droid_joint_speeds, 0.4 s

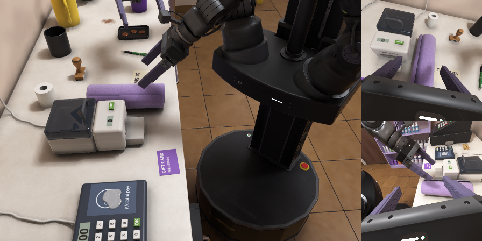R joints -33 -45 -69 117 4 74 80, 326 -356 217, 46 76 -47, 87 -50 4, 110. L joints -84 39 -40 113 58 12 127, 443 -245 143, 45 -52 -73, -76 -65 0, 100. Torso joints 527. Camera 936 318 683, -53 -46 -71, -65 76 0

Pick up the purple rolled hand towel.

[0.00, 0.00, 0.00, 0.00, 0.00, 0.00, 0.00, 0.00, -0.07, 0.35, -0.04, -0.26, 0.02, 0.11, 0.25, 0.09, 0.000]
